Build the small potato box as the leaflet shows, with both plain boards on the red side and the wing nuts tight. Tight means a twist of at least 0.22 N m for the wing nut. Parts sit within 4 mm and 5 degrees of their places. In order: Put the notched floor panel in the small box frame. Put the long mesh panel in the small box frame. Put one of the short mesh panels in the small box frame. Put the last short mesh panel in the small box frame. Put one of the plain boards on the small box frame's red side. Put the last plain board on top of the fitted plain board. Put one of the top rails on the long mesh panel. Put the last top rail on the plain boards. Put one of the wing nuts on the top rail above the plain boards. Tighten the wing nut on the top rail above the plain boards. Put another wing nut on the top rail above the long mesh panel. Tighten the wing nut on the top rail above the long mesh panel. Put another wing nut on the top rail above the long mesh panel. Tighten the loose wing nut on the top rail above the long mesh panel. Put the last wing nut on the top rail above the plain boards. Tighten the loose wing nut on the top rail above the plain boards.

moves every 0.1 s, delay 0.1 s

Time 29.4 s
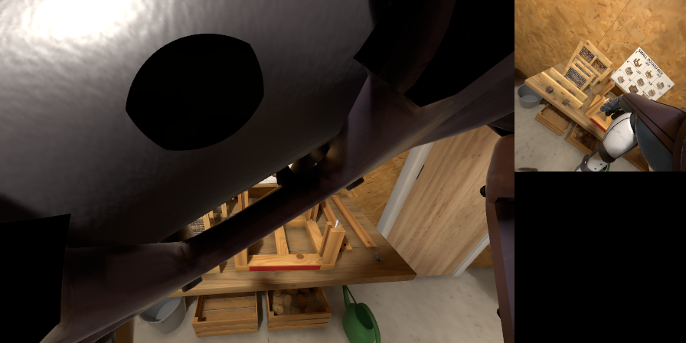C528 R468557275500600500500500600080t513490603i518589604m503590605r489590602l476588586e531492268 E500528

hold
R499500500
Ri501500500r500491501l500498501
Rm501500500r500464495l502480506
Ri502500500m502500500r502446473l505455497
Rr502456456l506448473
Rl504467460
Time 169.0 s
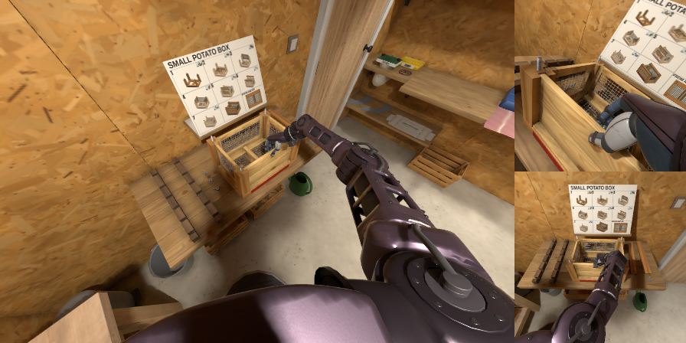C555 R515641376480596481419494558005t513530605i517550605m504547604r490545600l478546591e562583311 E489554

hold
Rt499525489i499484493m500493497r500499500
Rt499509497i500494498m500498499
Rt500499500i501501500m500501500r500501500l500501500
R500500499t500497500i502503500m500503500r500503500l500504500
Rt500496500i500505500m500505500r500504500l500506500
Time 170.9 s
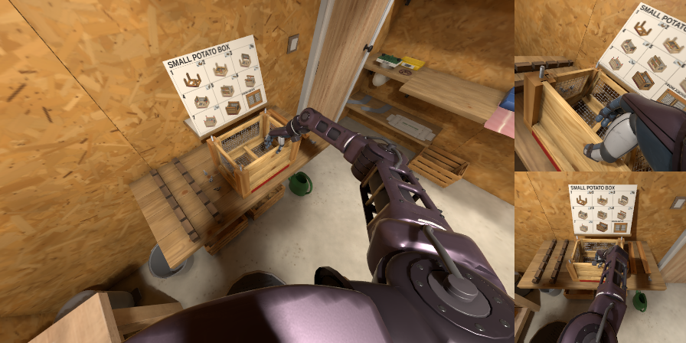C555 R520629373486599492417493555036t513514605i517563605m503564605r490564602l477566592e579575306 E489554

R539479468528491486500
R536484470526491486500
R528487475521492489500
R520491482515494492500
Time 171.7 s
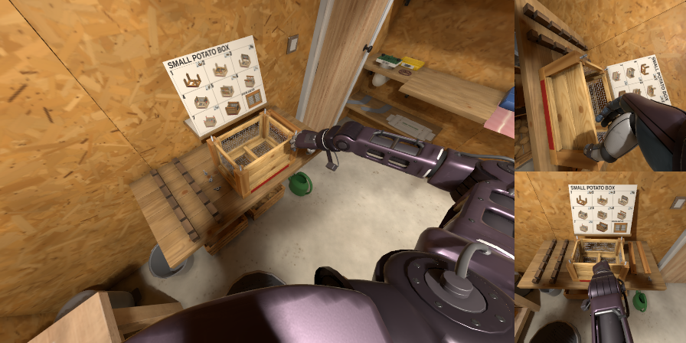C555 R541618359510590543407493536036t513514605i517563605m503564605r490564602l477566592e603565286 E489554

hold
hold
B501497502
B502493505
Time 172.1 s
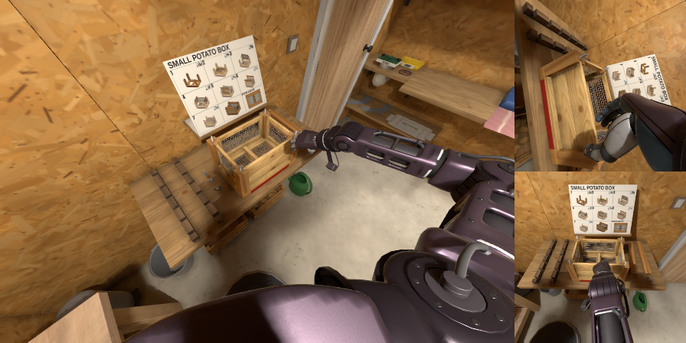C555 R541618359510590542407493536036t513514605i517563605m503564605r490564602l477566592e603565286 E489554

B504487509
B506482513
B508477516
B510473519
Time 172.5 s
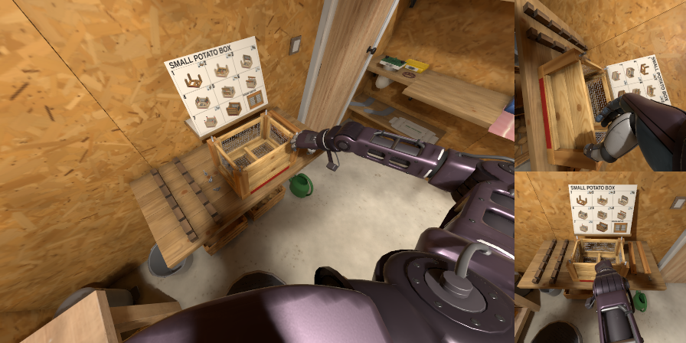C555 R542618359510590542407493536036t513514605i517563605m503564605r490564602l477566592e604565287 E489554

B511468523
B512464526
B514460529
B516456532
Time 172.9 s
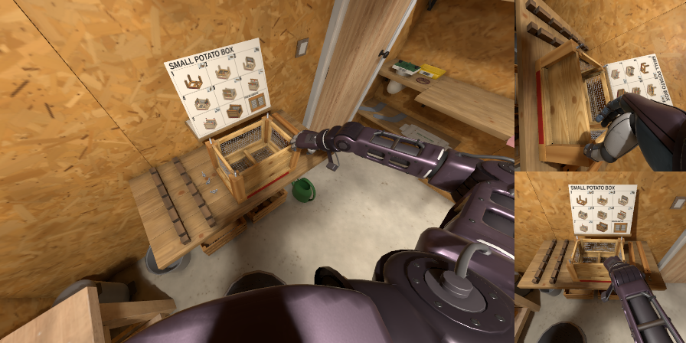C555 R542618359510590542407493536036t513514605i517563605m503564605r490564602l477566592e603565286 E489554

B517452534
B518450535
B519447538
B520445540
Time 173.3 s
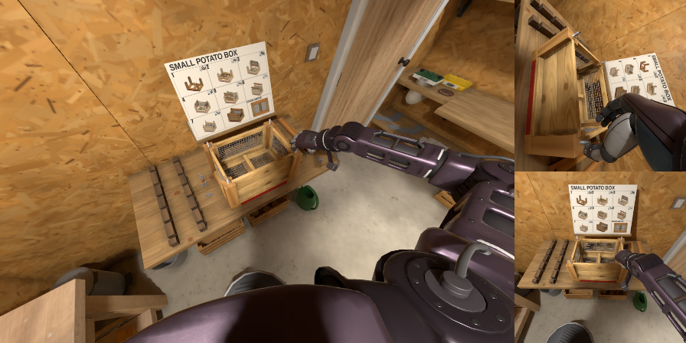C555 R541618359510590542407493536036t513514605i517563605m503564605r490564602l477566592e603565286 E489554

B520445540
B521443541
B521442542
B521441542
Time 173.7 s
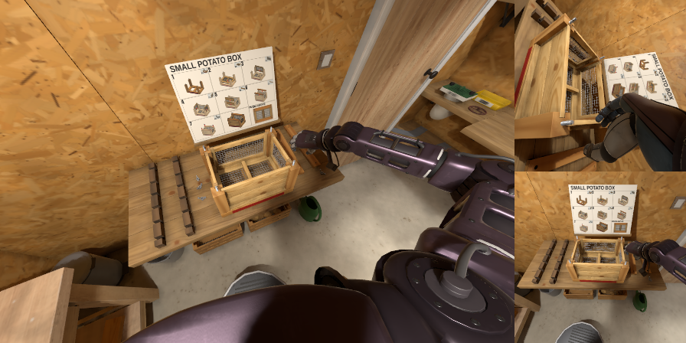C555 R541618359510590542407493536036t513514605i517563605m503564605r490564602l477566592e603565286 E489554

B521442541
B521443541
B521444541
B521444540
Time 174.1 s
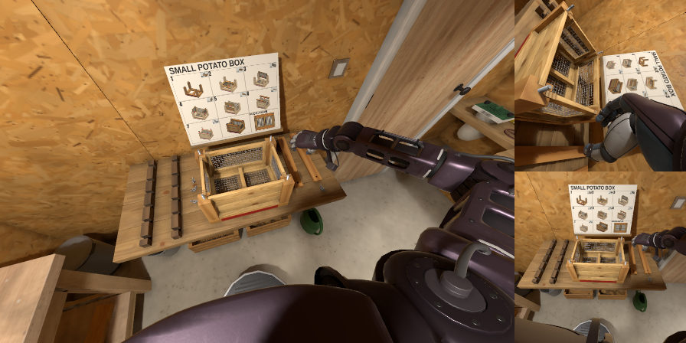C555 R541618359510590542407493536036t513514605i517563605m503564605r490564602l477566592e604565289 E489554

B520446538
B518449537
B517453534
B516455532
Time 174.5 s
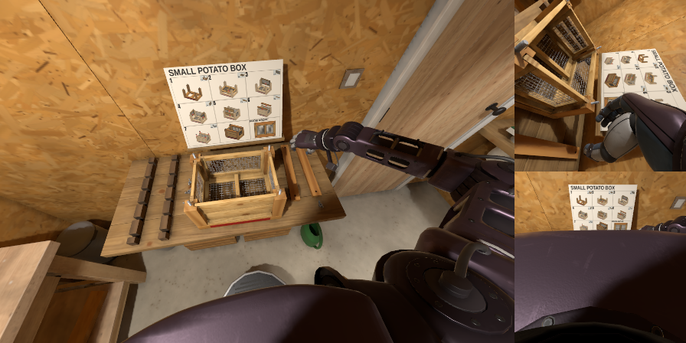C555 R541618359509590542407493536036t513514605i517563605m503564605r490564602l477566592e603565288 E489554

B514459529
B513462527
B512467524
B510472520
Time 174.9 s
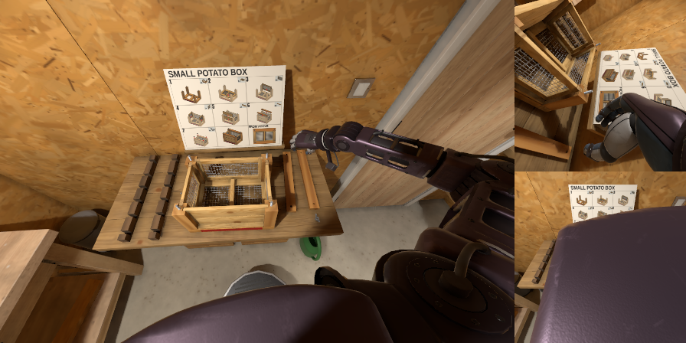C555 R541618359509590542407493536036t513514605i517563605m503564605r490564602l477566592e602565286 E489554

B508475518
B506481514
B505486510
B503491506
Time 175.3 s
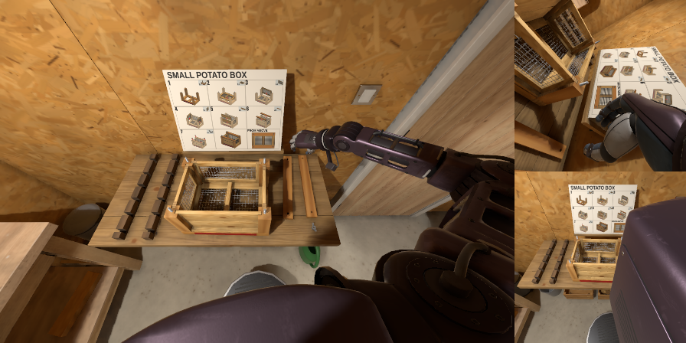C555 R541618359509590542407493536036t513514605i517563605m503564605r490564602l477566592e602565286 E489554

hold
hold
hold
R499501499
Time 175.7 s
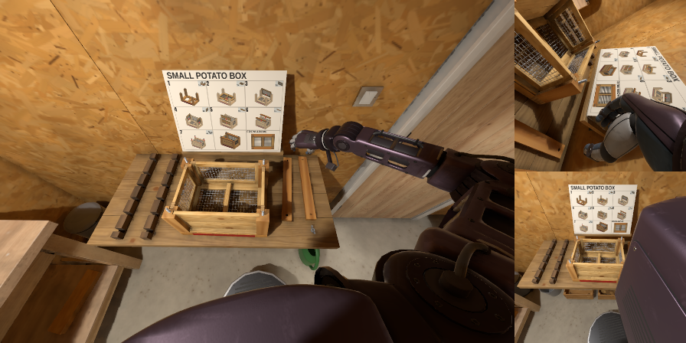C555 R541618359510590542407493536036t513514605i517563605m503564605r490564602l477566592e603565286 E489554

R500508500e501508499
R500517500e501517499
R500522499e501522499
R499523499e500522499
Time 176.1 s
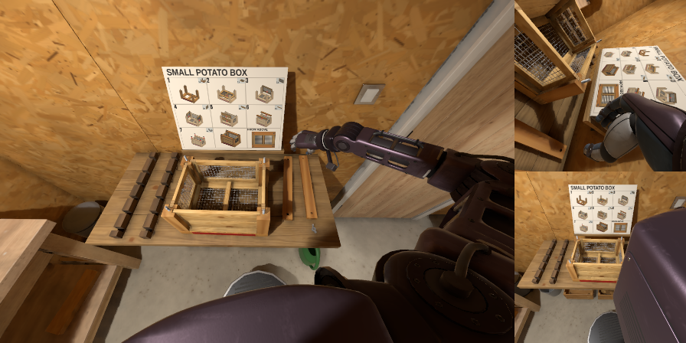C555 R541618359509590542407493536036t513514605i517563605m503564605r490564602l477566592e603566286 E489554

R498521499e500520500
R498515499e501517500
R499506499e501509499
hold
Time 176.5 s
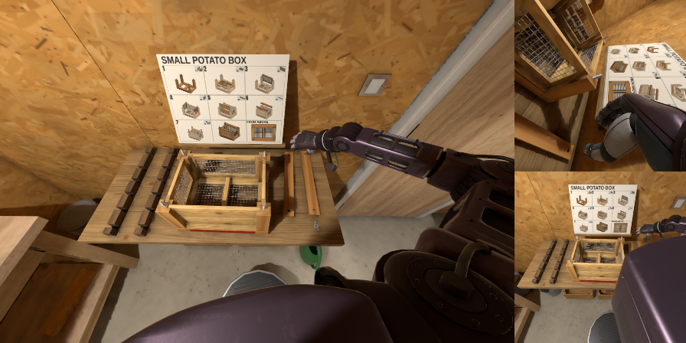C555 R541617359510590542407493536036t513514605i517563605m503564605r490564602l477566592e603564286 E489554

hold
hold
hold
R503514501496492500500t500495500i500506500m500505500r500506501l500505500
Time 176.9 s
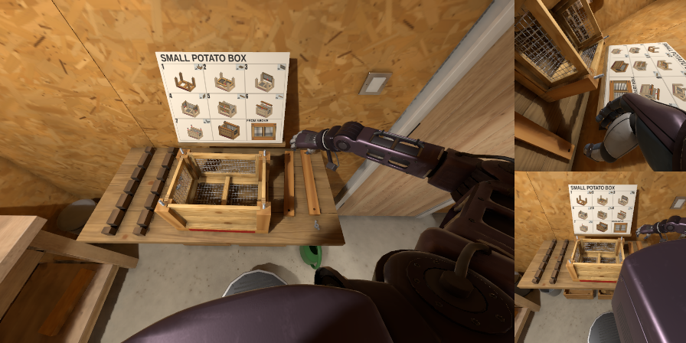C555 R541619359509591542406493535036t513514605i517563605m503564605r490564602l477566592e603565286 E489554

R506530503491484500500t500491500i500509500m500509500r500509501l500509500
R503545506486484501500
R497555505482486501500
R491554502483490500500
